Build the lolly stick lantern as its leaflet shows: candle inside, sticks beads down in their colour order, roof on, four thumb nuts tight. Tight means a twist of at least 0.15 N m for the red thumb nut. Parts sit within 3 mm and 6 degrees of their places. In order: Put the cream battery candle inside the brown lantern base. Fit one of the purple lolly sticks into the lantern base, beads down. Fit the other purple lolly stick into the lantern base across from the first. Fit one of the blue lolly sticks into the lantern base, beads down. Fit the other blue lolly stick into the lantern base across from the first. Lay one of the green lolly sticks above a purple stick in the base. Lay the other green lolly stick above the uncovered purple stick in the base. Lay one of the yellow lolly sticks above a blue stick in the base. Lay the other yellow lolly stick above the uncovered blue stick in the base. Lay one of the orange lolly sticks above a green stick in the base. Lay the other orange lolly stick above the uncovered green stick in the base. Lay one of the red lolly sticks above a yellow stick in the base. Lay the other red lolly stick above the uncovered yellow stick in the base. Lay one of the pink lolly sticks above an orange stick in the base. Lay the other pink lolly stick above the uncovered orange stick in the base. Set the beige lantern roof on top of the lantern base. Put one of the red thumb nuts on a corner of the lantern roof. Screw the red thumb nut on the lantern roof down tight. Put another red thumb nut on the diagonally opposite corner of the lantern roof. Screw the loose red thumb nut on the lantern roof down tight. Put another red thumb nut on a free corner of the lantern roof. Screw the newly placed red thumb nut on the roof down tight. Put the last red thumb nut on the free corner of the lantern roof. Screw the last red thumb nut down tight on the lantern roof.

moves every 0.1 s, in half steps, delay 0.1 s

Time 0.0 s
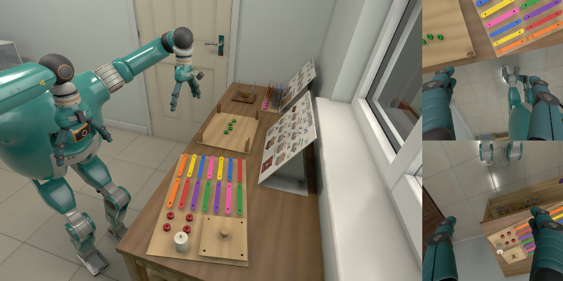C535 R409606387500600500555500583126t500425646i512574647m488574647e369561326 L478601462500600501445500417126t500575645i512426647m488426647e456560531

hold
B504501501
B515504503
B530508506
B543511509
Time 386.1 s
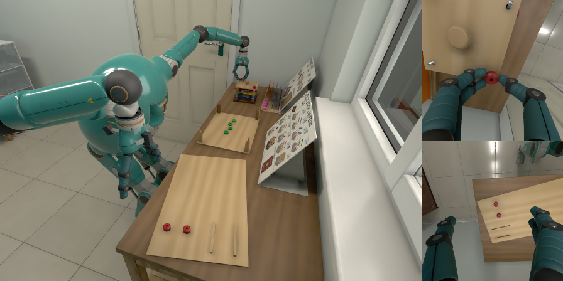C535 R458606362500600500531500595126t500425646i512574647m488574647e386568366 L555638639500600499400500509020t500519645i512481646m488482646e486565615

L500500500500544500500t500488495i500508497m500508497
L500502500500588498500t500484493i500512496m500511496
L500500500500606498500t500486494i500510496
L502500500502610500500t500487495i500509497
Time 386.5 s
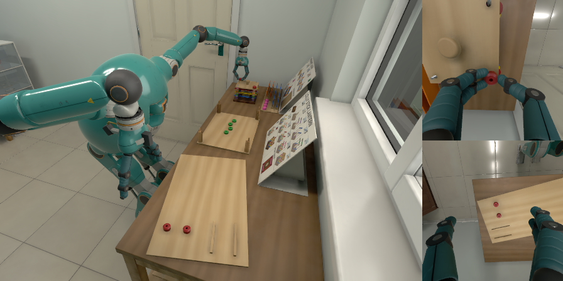C535 R458606362500600500531500595126t500425646i512574647m488574647e386568366 L555638639500600500410500543014t500516644i512485646m488484645e486565616

L502500502502612500500t500488495
L502500500500612500500i500508498m500508498
L502500500500612498500t500489496i500507498
L502500500500612498500
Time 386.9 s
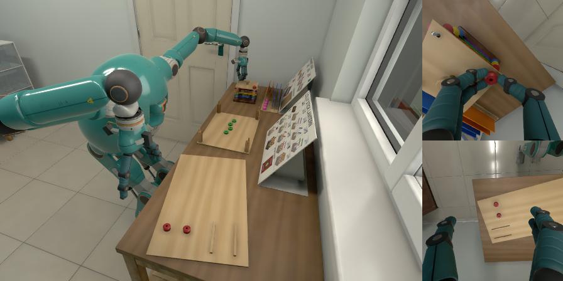C535 R458606362500600500531500595126t500425646i512574647m488574647e386568366 L555638639500600500462500593014t500516644i512485646m488485645e485567617

L502500500502610500500m500507497
L502500500502610500500t500490497i500506498m500507498
L502500500500610500500t500491497m500506498
L500500498500612498500i500505498
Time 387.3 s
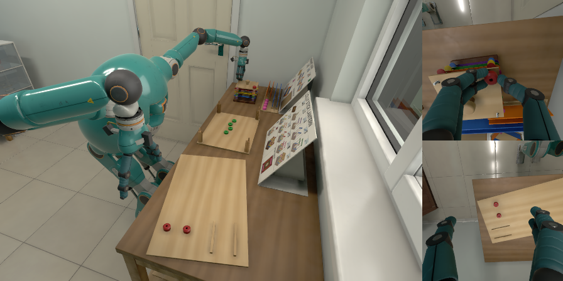C535 R458606362500600500531500595126t500425646i512574647m488574647e386568366 L556638639500600500553500585014t500516645i512485646m488484646e485569618

L500500498500610498500t500492497m500506498
L500500498502610500500t500493497i500504498m500505498
L500500500502612500500t500494498i500504499
L500500500500612498500m500504499
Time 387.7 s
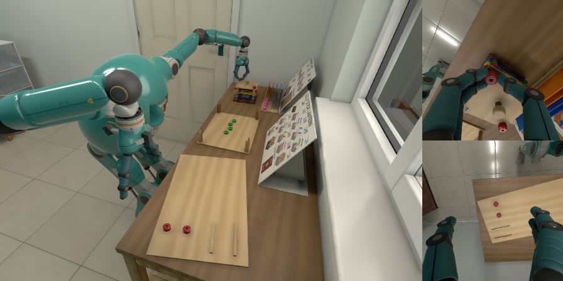C535 R458606362500600500531500595126t500425646i512574647m488574647e386568366 L556638639500600500599500517015t500516645i512484646m488484646e485570618

L500502500500610498500
L500502500502610500500
L500502500502612500500
L500502500500610498500i500503499
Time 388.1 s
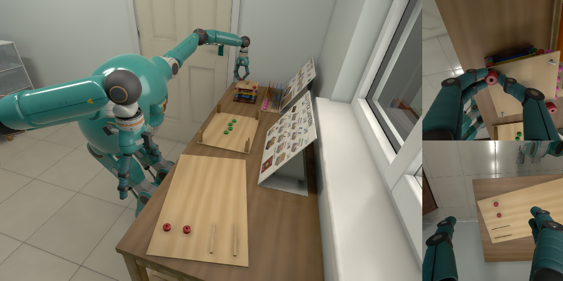C535 R458606362500600500531500595126t500425646i512574647m488574647e386568366 L556638638500600500578500438015t500516645i512485646m488484646e485570618

L500500500500610498500
L500500500500610500500t500494498
L500502500500612500500
L498502500500612498500
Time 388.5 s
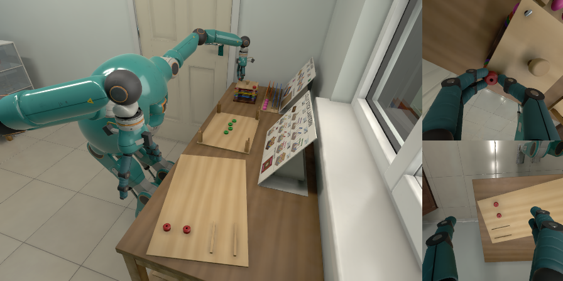C535 R458606362500600500531500595126t500425646i512574647m488574647e386568366 L556638638499600500506500400015t500516645i512484646m488484646e485570618

L498502502500612498500i500502499m500503499
L500502502500610498500t500495498
L500502502500610498500
L500502502502604500500t500496498m500502499
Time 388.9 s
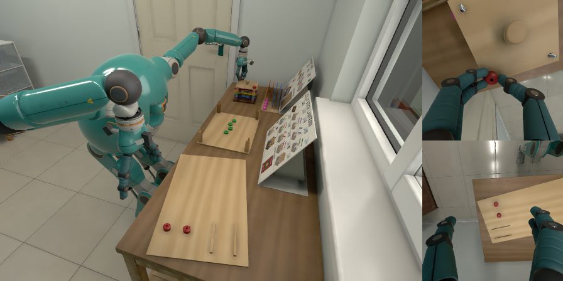C535 R458606362500600500531500595126t500425646i512574647m488574647e386568366 L556638638500600500429500429015t500517645i512484646m488484646e485569618

L500500500502564500500t500498500i500501500m500501500
L502500500500522500500t500501500i500499500m500499500
Lt500502500i500498500m500497500
L500500500t500503500i500496500m500496500
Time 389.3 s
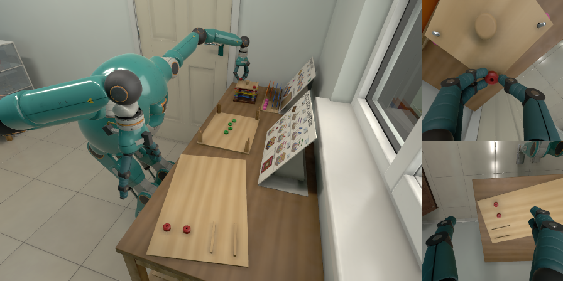C535 R458606362500600500531500595126t500425646i512574647m488574647e386568366 L556638639500600500407500462017t500518646i512484646m488484646e485569618

Lt500503500i500496500m500496500
hold
Lt500502500
Lt500502500i500498501m500499501
Lm500499501
hold
Lm500499500
hold
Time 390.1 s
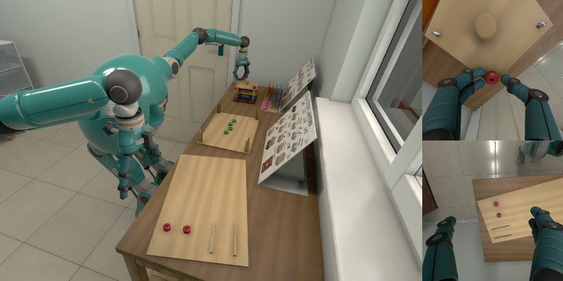C535 R458606362500600500531500595126t500425646i512574647m488574647e386568366 L555638638500600500408500462027t500523646i512478647m488479647e485569618

L500500500500494500500
L500500498500454500500
L502500498498412500500
L502500498498392500500
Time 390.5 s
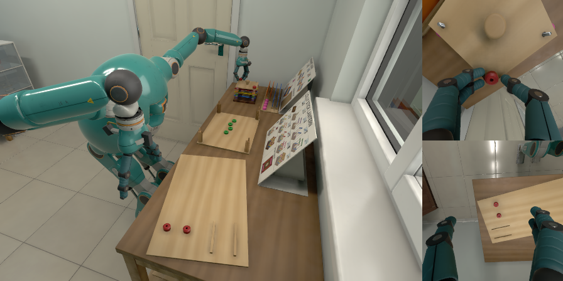C535 R458606362500600500531500595126t500425646i512574647m488574647e386568366 L555638638500600500414500449028t500523646i512478647m488478647e485568618

L502500500500390500500
L502500500500390500500
L502500500498388500500
L502500500498390502500
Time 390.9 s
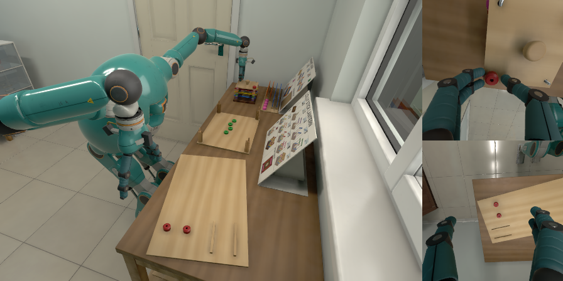C535 R458606362500600500531500595126t500425646i512574647m488574647e386568366 L556638638500600500490500401028t500523646i512478647m488478647e485568618

L502500500500390502500
L502502502500388502500
L500498502500388500500
L500498502500390500500
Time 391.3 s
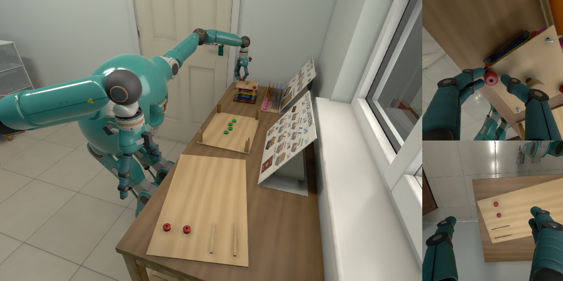C535 R458606362500600500531500595126t500425646i512574647m488574647e386568366 L556638639500600500568500427028t500523646i512478647m488478647e485570618

L500500502500390500500
L500502502498388500500e501508506
L500500502498388502500
L500500500498390502500
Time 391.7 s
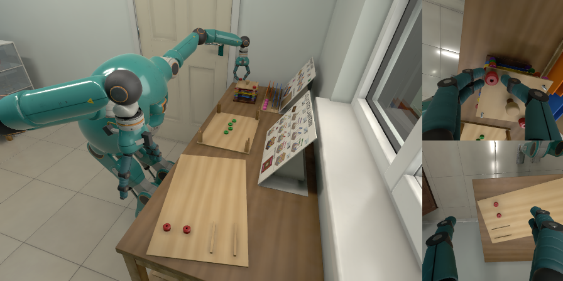C535 R458606362500600500531500595126t500425646i512574647m488574647e386568366 L556638639500600499600500501028t500523646i512478647m488478647e485569618

L498500502500390502500
L498500500500390500500
L498500502500390500500
L498500502500388502500
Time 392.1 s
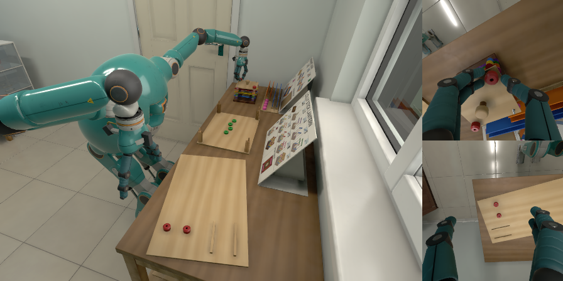C535 R458606362500600500531500595126t500425646i512574647m488574647e386568366 L556638639500600500573500568028t500523646i512478647m488478647e485569618

L500500500498388502500
L500500500498390500500
L498500500500390500500
L498500498500390502500
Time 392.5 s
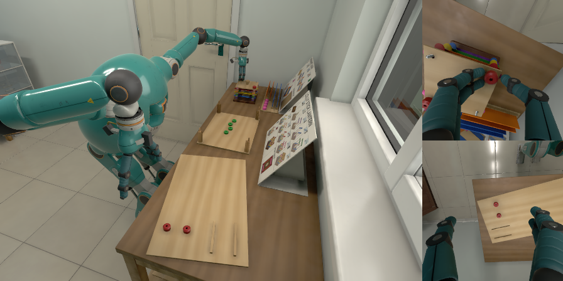C535 R458606362500600500531500595126t500425646i512574647m488574647e386568366 L556638639500600500487500599028t500523646i512478647m488478647e485568618

L498500498500390502500
L498500500500390500500
L500498498498390500500t500496500i500505500m500504500
L500500498498390500500t500495500m500505500
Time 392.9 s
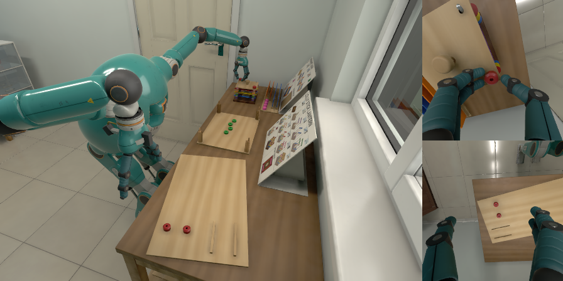C535 R458606362500600500531500595126t500425646i512574647m488574647e386568366 L555638639500600500418500557028t500523646i512478647m488478647e485566617

L500502498500396500500t500495500i500506500m500505500
L500500498500436500500t500498499i500502499m500502499
L500500498498486500500t500493497i500506498m500505498
L500500500500542500500t500488496i500509497m500509497
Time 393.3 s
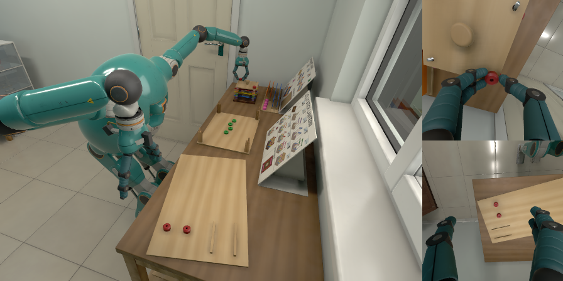C535 R458606362500600500531500595126t500425646i512574647m488574647e386568366 L555638639500600500400500502019t500519646i512483647m488482647e486565616

L500500502500588500500t500488495i500509497m500509497
L500500502500608500500t500487495i500509497m500509497
L502500502502612498500i500509497
L502500502502612498500t500488496
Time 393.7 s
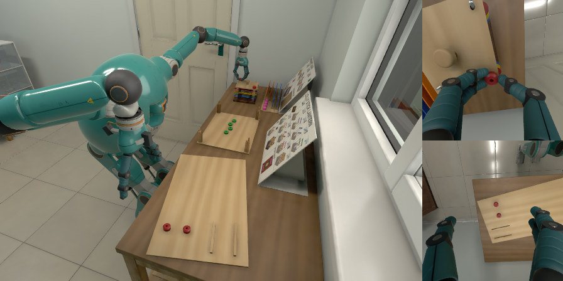C535 R458606362500600500531500595126t500425646i512574647m488574647e386568366 L555638639500600500421500561016t500517645i512485646m488484646e485566616

L502500502500610500500t500489496i500508497
L502500502500610500500
L502500500502610498500t500490496m500508497
L502500500502612498500i500507498m500507498
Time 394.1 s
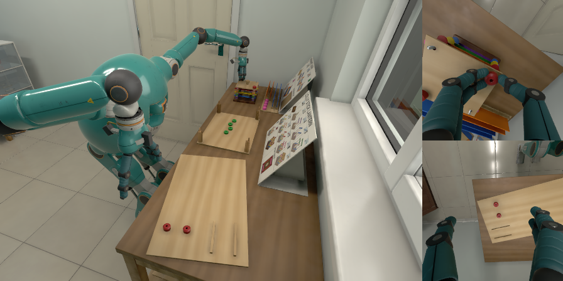C535 R458606362500600500531500595126t500425646i512574647m488574647e386568366 L556638639500600500493500600015t500517645i512485646m488484646e485568617

L502500500500610500500
L502500498500610500500
L500500498502612498500t500491497
L500500498502612498500
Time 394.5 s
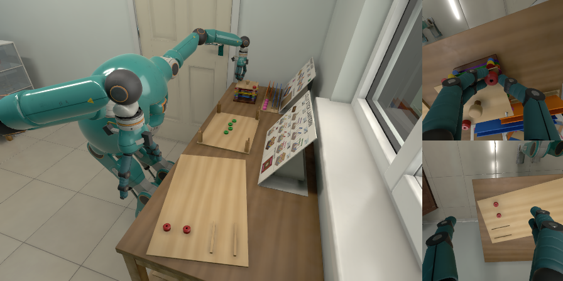C535 R458606362500600500531500595126t500425646i512574647m488574647e386568366 L556638639500600499562500579016t500517645i512485646m488484646e485569618

L500500498502612500500
L502502498500612500500i500506498m500506498
L500500498500610500500t500491497i500505498m500505499
L501500496500610498500t500492497
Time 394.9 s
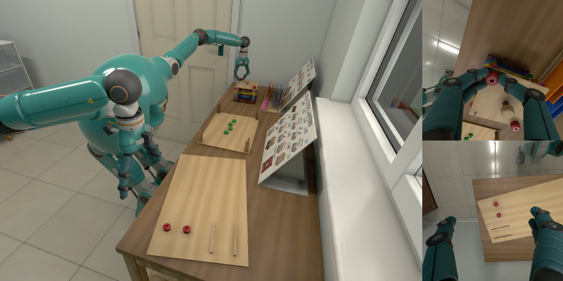C535 R458606362500600500531500595126t500425646i512574647m488574647e386568366 L556638639500600500600500495016t500518645i512485646m488484646e485570618

L501502496502610498500
L498502498502612500500
L498500498500612500500
L498500498500610500500
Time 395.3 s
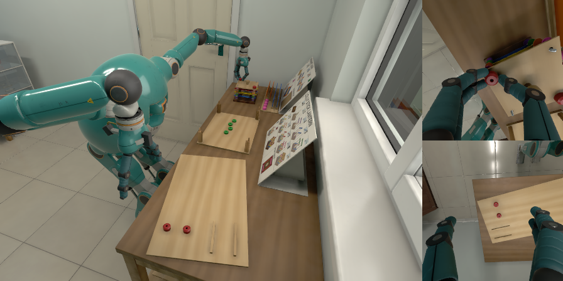C535 R458606362500600500531500595126t500425646i512574647m488574647e386568366 L556638639500600500571500429016t500518645i512485646m488484646e485570618

L498502498500610500500
L498502500500612500500t500493497m500505498
L498502500500610498500
L496502499500612498500
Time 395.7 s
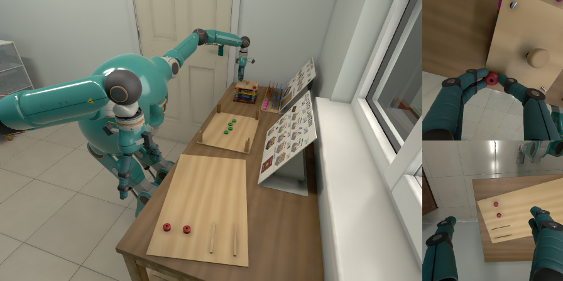C535 R458606362500600500531500595126t500425646i512574647m488574647e386568366 L556639638500600500495500400016t500517645i512485646m488484646e485570618

L498500500502612500500t500492497i500506498m500506498
L498500500502612500500t500491497i500507498m500507498
L498500502500602500500t500493497i500506498m500506498
L498500502500564500500t500498499i500502499m500502499
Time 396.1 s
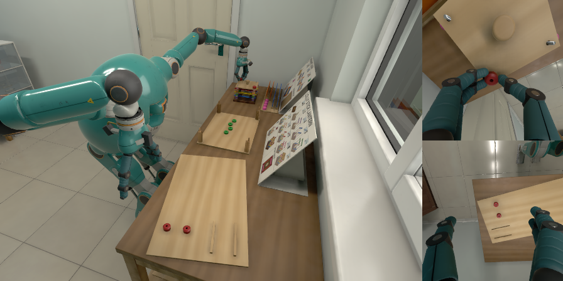C535 R458606362500600500531500595126t500425646i512574647m488574647e386568366 L556639638500600500416500446016t500517645i512485646m488483646e485569618

Lt500501500i500499500m500499500
L500500500500504500500t500502500i500498500m500498500
Lt500503500i500497500m500497500
Lt500503500i500497500m500497500
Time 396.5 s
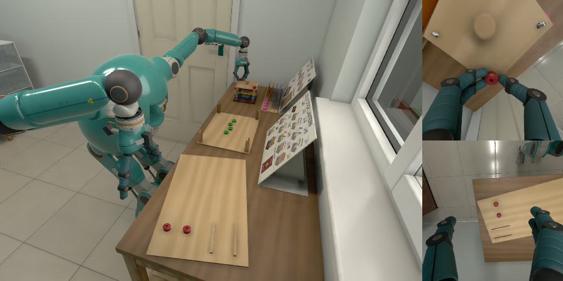C535 R458606362500600500531500595126t500425646i512574647m488574647e386568366 L555639638500600500407500463020t500519645i512483646m488482646e484569618

hold
Li500497500
Lt500501500m500499500
Lt500501500
Lm500499500
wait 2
L500500500500452500500
L502500500500406500500
